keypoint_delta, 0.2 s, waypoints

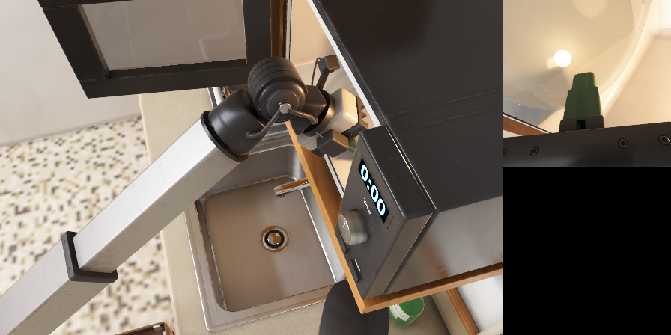R 152 567 421, 75 66 -3, 66 -75 -3, 0. Camera 2014, -4 83 56, 100 4 0

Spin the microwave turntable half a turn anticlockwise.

R502505498499501498499501497
